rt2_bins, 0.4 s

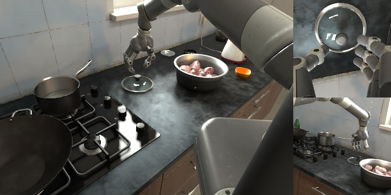R 754 356 117, 9 13 -99, -46 88 7, 61, tips 0 -43 175, 30 42 178, 0 41 178, -30 41 178. Camera -184 291 586, 81 1 -58, 5 -100 4

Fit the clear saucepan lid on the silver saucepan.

0 128 128 110 128 128 128 182 128 139 127 128 122 128 128 122 127 128 121 127
